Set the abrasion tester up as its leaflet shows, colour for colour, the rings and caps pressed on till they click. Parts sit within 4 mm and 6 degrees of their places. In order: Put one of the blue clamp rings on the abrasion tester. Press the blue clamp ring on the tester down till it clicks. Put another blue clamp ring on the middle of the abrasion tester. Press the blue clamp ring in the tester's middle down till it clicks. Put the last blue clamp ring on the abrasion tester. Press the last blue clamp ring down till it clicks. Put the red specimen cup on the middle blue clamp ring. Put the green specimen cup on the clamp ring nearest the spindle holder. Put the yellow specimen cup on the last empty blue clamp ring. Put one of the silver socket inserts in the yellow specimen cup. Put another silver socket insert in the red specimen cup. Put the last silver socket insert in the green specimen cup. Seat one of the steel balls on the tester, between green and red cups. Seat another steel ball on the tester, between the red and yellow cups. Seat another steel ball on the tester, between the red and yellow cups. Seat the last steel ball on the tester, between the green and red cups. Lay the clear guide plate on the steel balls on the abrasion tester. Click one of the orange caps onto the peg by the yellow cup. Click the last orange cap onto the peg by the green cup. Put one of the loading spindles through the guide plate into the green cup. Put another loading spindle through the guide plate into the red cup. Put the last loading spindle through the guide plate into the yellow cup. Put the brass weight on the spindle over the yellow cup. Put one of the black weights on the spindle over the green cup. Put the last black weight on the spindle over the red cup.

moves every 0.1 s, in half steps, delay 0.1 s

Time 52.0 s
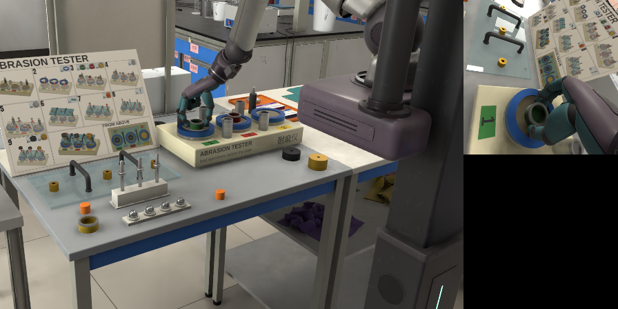C523 R482627596500600500400500494038t515517624i524570625m506570626r490542556l478541551e524502555

R501462494499498502500t500488500i500515500m500517500r500497503l501497503
R489448469499492502500t500494500m500511500r500498506l500498505
R477446442500486500500i499505500r500499504l500499503
R461460409500482500500r500500503l500500502
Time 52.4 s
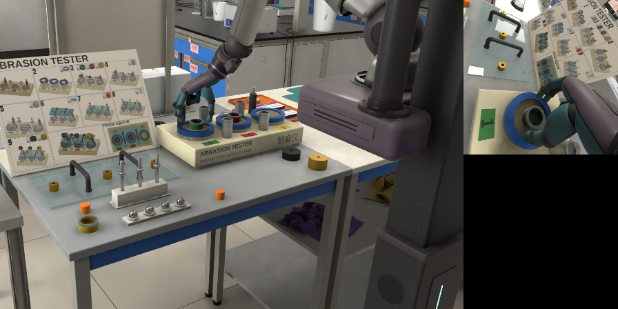C523 R480621593500600500400500491063t515507625i524585625m506586626r490540561l478539556e525497552

R451474387500478500500t500501500r500500502l501500502
R446486372500478500500r500500502
R445492370500476500500r500500502
R444492367500476500500r500500502l500500502
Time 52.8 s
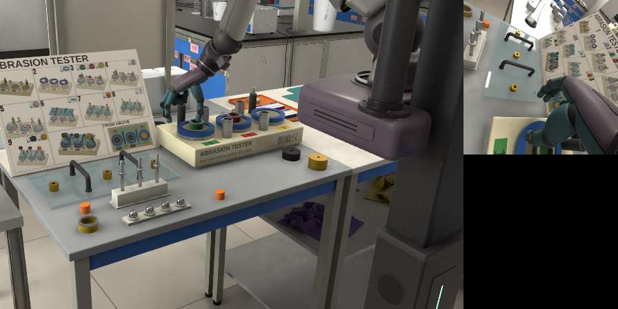C523 R472618575500600500402500480062t515508625i524586625m506586626r490540564l479539558e522492543

R445494365500476500500r500500502
R442492366500476500500
R443492364500476500500
R444494367499476502500
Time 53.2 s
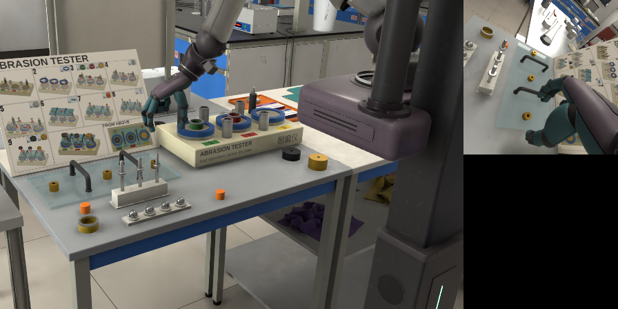C523 R464617558500600500405500469062t515508625i524586625m506586626r490540566l479539559e520491536

R444494367499478502500
R444494367499478502500
R442492366500478500500
R443492364500476500500
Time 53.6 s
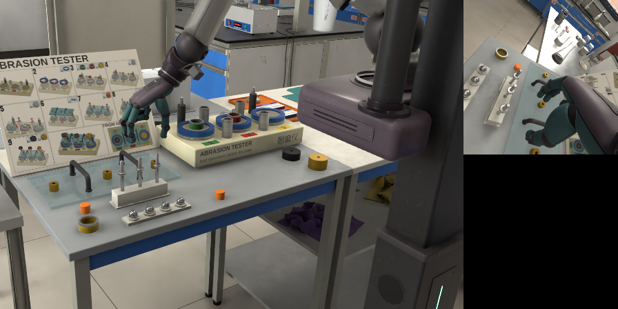C523 R454617537500600500409500458062t515508625i524586625m506586626r490540566l479539559e517490528

R443494364500476500500
R443494364500476500500
R444498367500476500500
R443504369499476502500
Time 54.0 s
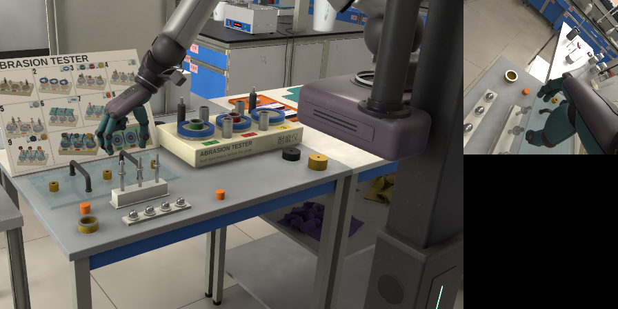C523 R444616514500600500416500445062t515508625i524586625m506586626r490540566l479539559e512492515

R445516370499476502500
R448538378499478502500
R454560389500478500500
R465578413500480500500
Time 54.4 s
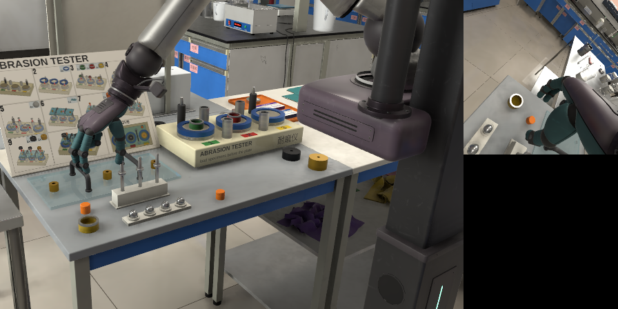C523 R435621495500600500424500435062t515508625i524586625m506586626r490540566l479539559e507499506

R475586437499480502500e458586486
R486582461499484502500e464580502
R493572480499488502500
R499548491499492502500
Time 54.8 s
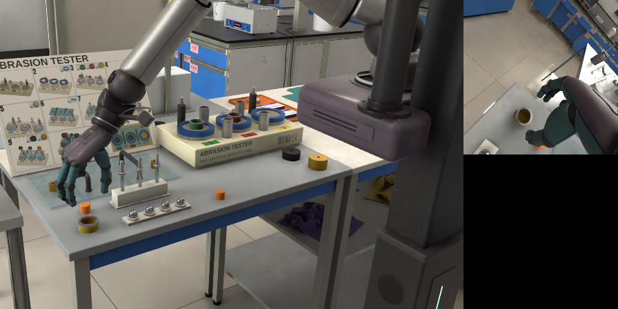C523 R431634487500600500430500428062t515508625i524586625m506586626r490540566l479539559e501511504

R502526496
hold
hold
hold
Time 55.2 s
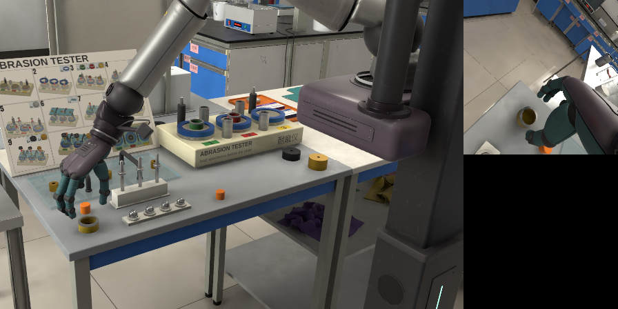C523 R431637486500600500432500427062t515508625i524586625m506586626r490540566l479539559e500514505

hold
R503516499t500505500i500495500m500495500
R503532499
R503546499501500498500i500495500m500495500
R503546499t500504500i500495500m500494500
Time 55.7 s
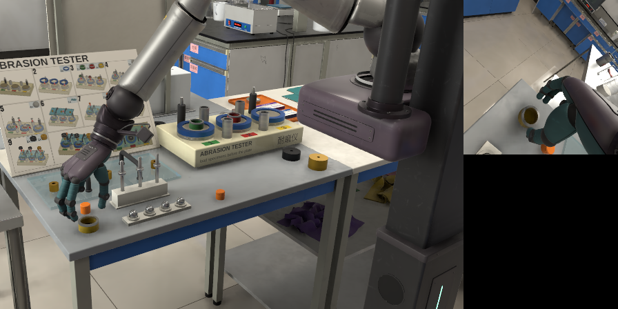C523 R431641486500600500432500427053t515513625i523581625m506581626r490540566l479539559e499518505

R504540500t500504500i500495500m500494500
R503528499t500504500i500495500m500494500
R504516500t500504500i500495500m500494500
R503506499t500504500i500495500m500494500
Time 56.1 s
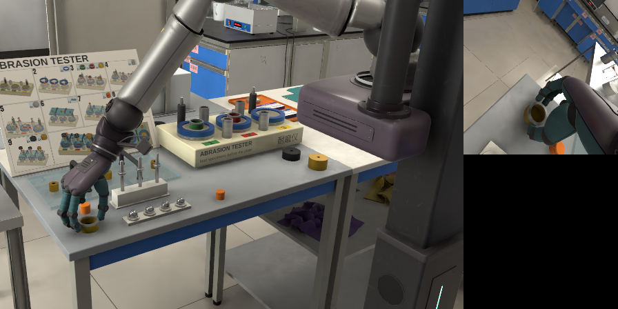C523 R431646486501600500432500427042t515517625i523575625m506573626r490540566l479539559e497522505

Rt500504500i500495500m500494500
Rt500505500i500495500m501497500
Rt500501500i500499500
Rt500506499i500498499m500496498
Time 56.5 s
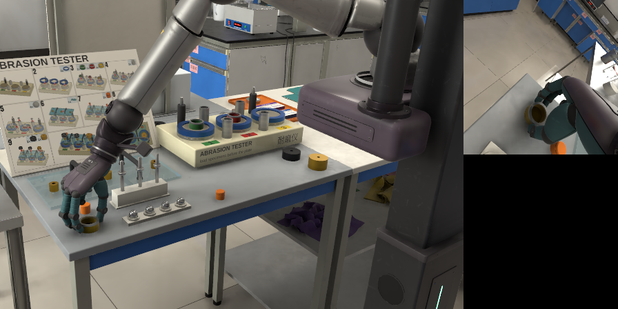C523 R431647486500600500432500427037t515519625i524571626m507570626r490540566l479539559e497522505

Rt501512498i499495499m499494498r500500497l500501498
Rt501516497i499493499m499492497l501500497
R503496499r500500497l501501497
R502480501t501516497i499492499m500491498r500500497l501501498
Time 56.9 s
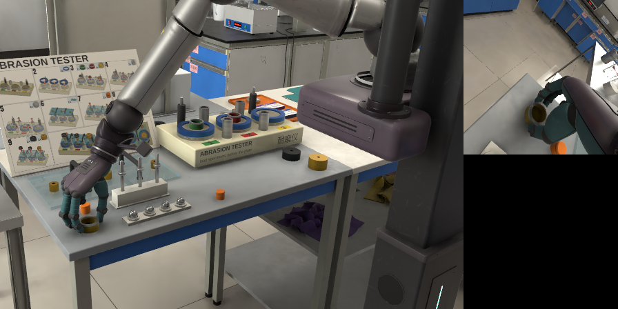C523 R431647486500600500432500427035t515520624i523570626m506569625r490540563l479539557e497522505

R504460502502504501500r500500497l501500498
R508428508502508501500r500500497l500500498
R513402514500514500500
R527384533500518500500m500492497r500501497l500500498
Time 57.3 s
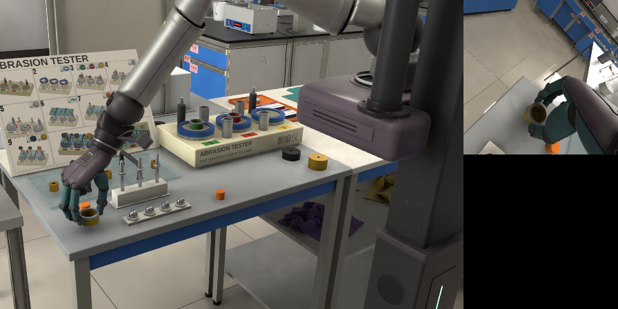C523 R432641487500600501430501428034t515520625i523570626m506569626r490540560l479540554e498518505

R540380554500522500500
R558392577500524500500l500501498e558390538
R570410595500526500500e559402549
R580434606500524500500r499501499
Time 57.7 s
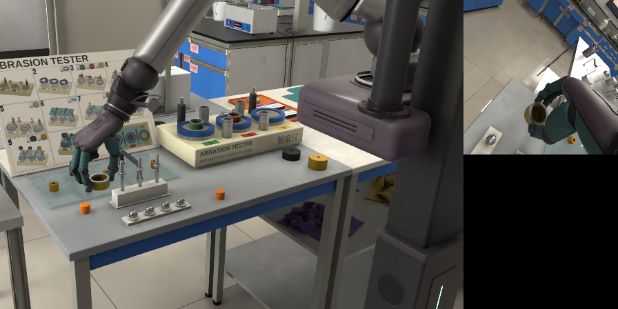C523 R439622497500600500421500438034t515520625i523570626m506568626r491541557l479541552e508497509

R585452615500524500500
R590470619500524500500i500493498r499501499l500501499
R591480622500524500500
R592488625500526500500
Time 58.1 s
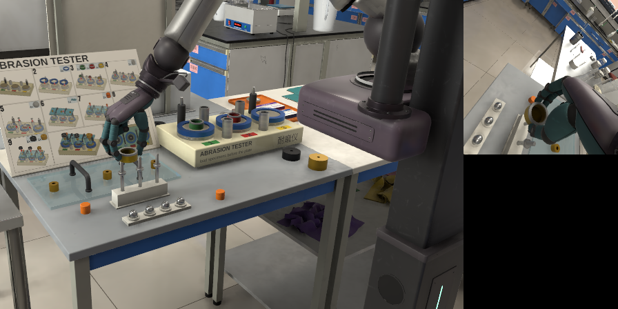C523 R452616515499600500414500449034t515520625i524570626m506568626r490542556l478542551e516488519

R591490626501526498500i499493498r500502499
R591492626501526498500
R591492626500524500500
R592492625500524500500
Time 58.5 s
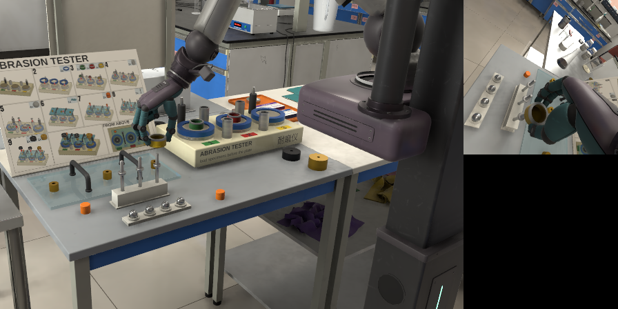C523 R465614535500600500408500462034t515520625i524570625m506568626r490543555l478542551e522484528

R592492625500524500500
R592492625500524500500
R592494625500526500500
R592494625500526500500
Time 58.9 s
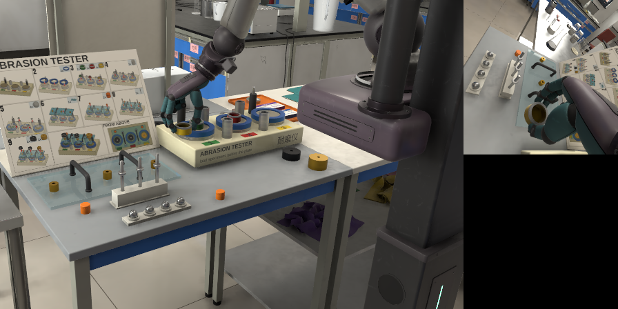C523 R479613554500600500403500474034t515520625i524570625m506568626r490543555l478542551e528482536

R591494626500526500500
R591492626500524500500
R592492625500524500500
R591492626501524498500
